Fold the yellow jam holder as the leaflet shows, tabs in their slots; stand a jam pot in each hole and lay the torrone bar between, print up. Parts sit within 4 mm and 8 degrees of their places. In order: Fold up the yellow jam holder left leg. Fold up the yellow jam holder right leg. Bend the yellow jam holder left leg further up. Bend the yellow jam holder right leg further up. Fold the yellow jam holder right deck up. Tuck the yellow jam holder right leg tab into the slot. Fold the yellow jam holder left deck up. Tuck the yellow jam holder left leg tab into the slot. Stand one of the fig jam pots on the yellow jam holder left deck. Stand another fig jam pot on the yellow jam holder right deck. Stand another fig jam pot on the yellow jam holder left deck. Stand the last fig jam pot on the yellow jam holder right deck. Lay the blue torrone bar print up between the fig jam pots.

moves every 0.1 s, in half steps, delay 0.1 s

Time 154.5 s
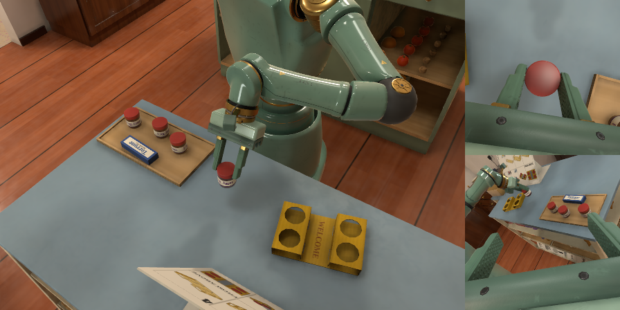C548 R432618526522534408407536491110e431648629 L498670390476588460414500551041e585628408

L587498446500492500500
L589498447500492500500
L589498447500492500500
L587498446500492500500
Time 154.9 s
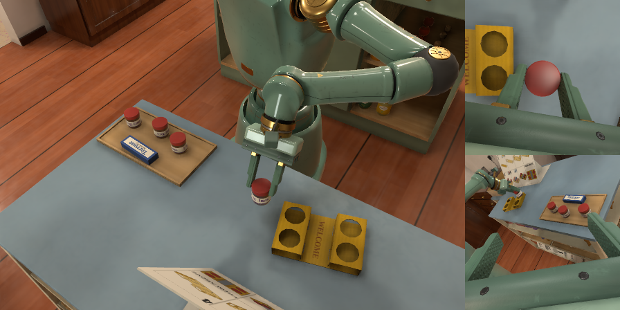C548 R432618526522534408407536491110e431648629 L517670378479588458411500545041e601615416

L587498446498492499500
L587500446498492499500
L587500446500492500500
L586500448500492500500
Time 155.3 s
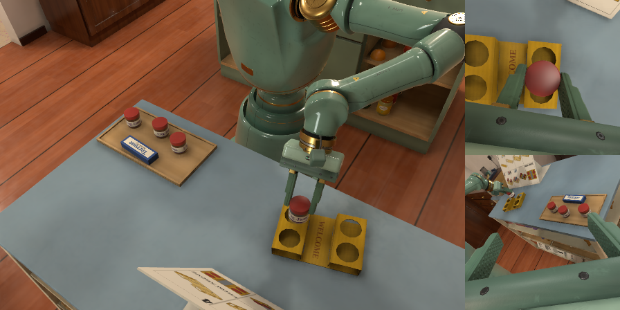C548 R432618526522534408407536491110e431648629 L536670366481588457408500540041e608605424

L584502451498492499500e519486523
L577510456498492499500
L556526466
L537538478
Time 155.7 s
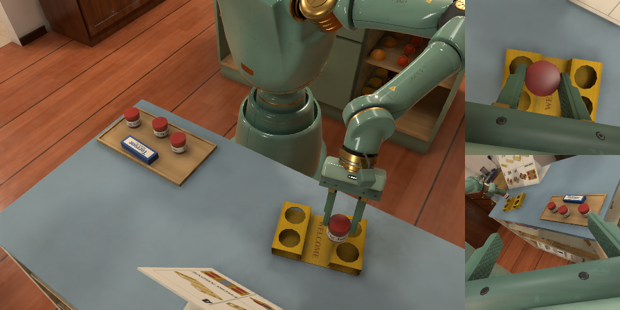C548 R432618526522534408407536491110e431648629 L553672355484588456406500535041e611603428

L516528489500498500500
hold
hold
hold
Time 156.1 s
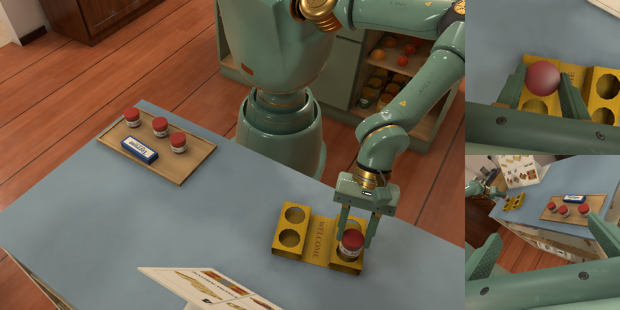C548 R432618526522534408407536491110e431648629 L556677353484588456406500534041e611604427

hold
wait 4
L497506501
L497514501
L500520500
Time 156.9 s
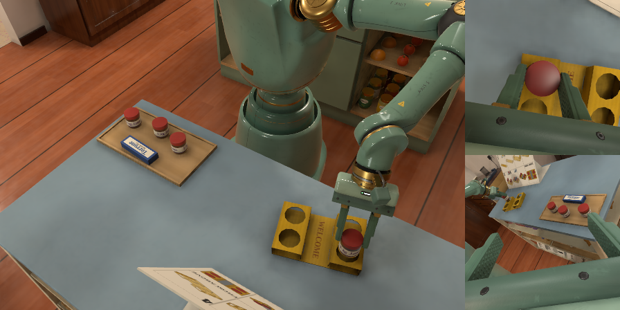C548 R432618526522534408407536491110e431648629 L555679353484588456406500534041e610604427

L500524500
L499528502
L497528501
L499520502
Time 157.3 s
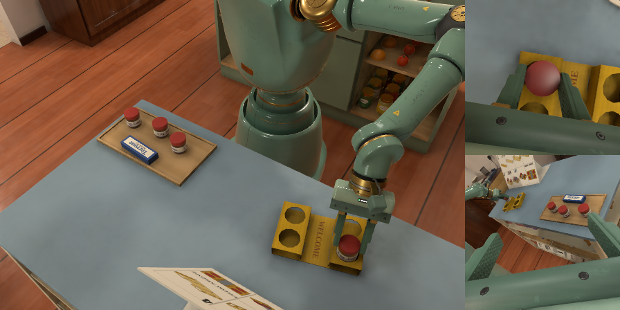C548 R432618526522534408407536491110e431648629 L555685353484588456406500534041e609606425

L499512502500500500515
L502506501
hold
hold
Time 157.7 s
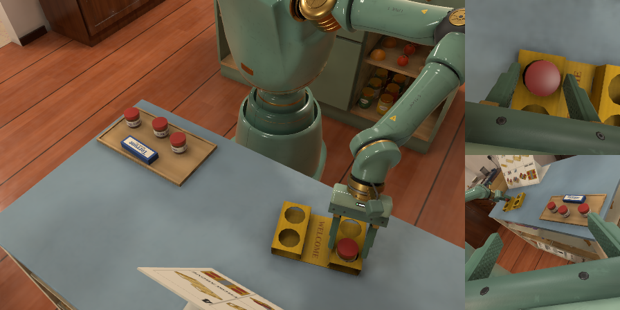C548 R432618526522534408407536491110e431648629 L555686353484588456406500534056e609606425

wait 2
L489468510500502500500
L476442520
L458450538500506500500
L441474550500508500500
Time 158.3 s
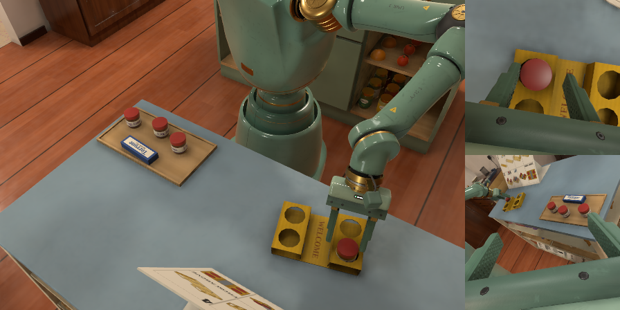C548 R432618526522534408407536491110e431648629 L551679356483588456406500535056e610604426

L428490559501508498500e495514490
L424496566503510499500
L421496567502510501500
L421498567500510500500
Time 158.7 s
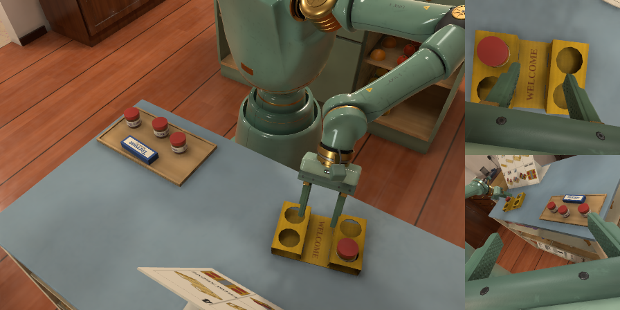C548 R432618526522534408407536491110e431648629 L536676370481589458409500542056e608607423

L421498567500510500500
L423498568502510501503
L423498568503510499500
L421498567503510499500
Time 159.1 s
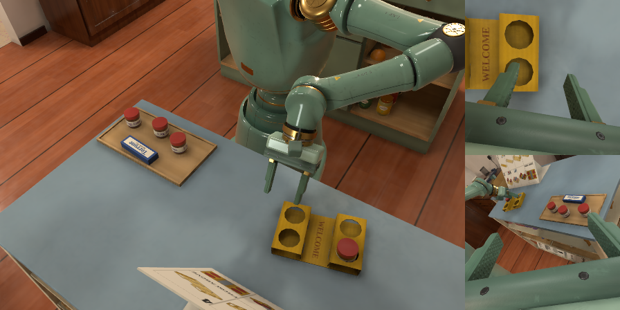C548 R432618526522534408407536491110e431648629 L519676384478589459412500548059e600616416

L421496567500510500500
L423496568500510500500
L423498568502510501500
L421498567503510499500e408556469
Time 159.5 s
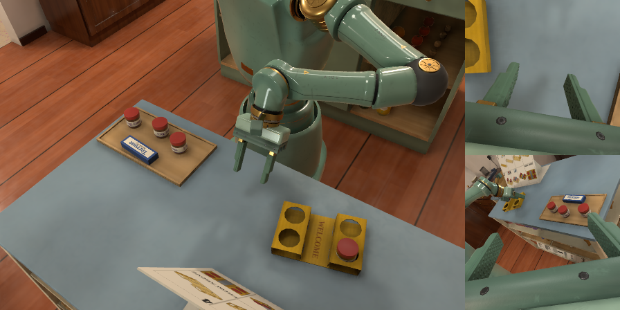C548 R432618526522534408407536491110e431648629 L502675399475589461416500555059e585630408

L421498567501510498500
L421496567500510500503
L423496568500510500500
L423496568500510500500
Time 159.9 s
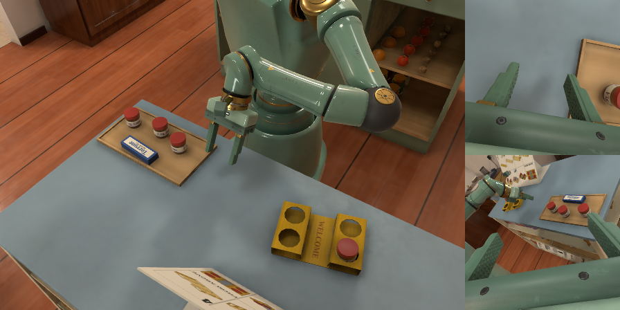C548 R432618526522534408407536492110e431648629 L485675413473589464421500561062e562639404

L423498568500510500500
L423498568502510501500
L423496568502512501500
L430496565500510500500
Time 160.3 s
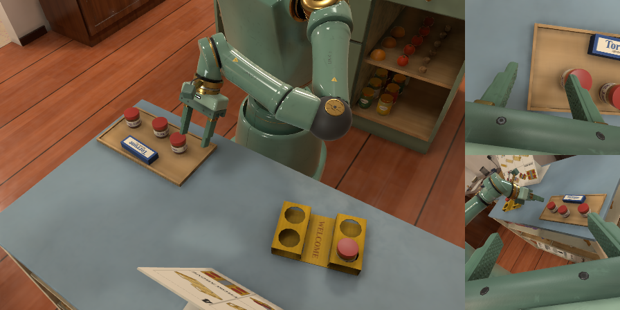C548 R432618526522534408407536492110e431648629 L468674428470589466425500567062e539642406

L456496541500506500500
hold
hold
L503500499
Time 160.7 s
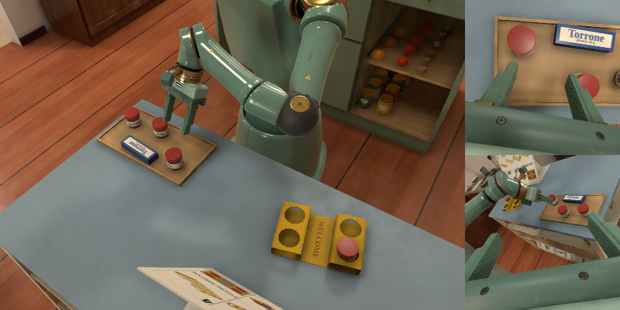C548 R432618526522534408407536491110e431648629 L460674435469589467428501570062e532641408

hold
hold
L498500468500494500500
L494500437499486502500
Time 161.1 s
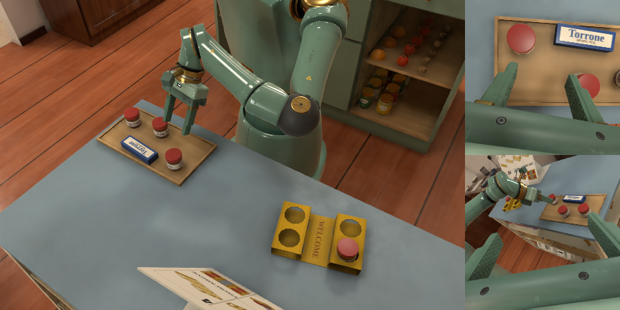C548 R432618526522534408407536491110e431648629 L460674434469589467428500569062e533642408

L493500428499484502500
L494500433499486502500
L496500460499492502500
L499498486
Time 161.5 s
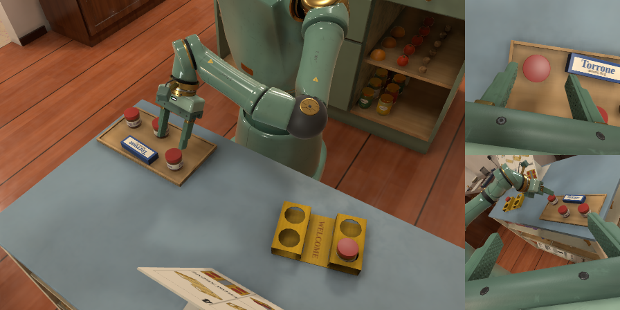C548 R432618526522534408407536491110e431648629 L459674419472589464421500561062e536642407

hold
hold
hold
hold
L502522501e503522507
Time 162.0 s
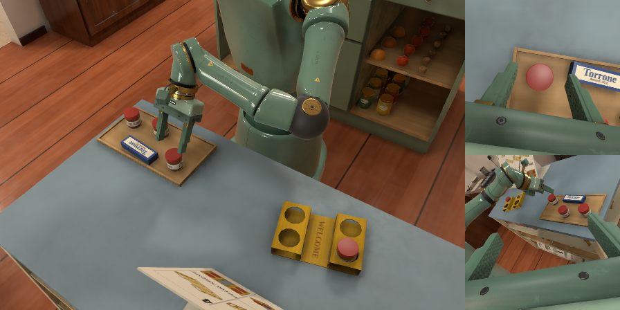C548 R432618526522534408407536491110e431648629 L459674419472589463421500561062e536642407

L502546501
L502552501
L502544501
L502526501
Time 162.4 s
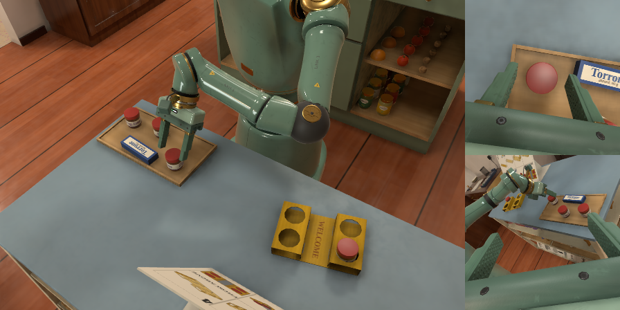C548 R432618526522534408407536491110e431648629 L459683419472589463421500561062e538649409

hold
L500500500
L500500500500500500468
hold
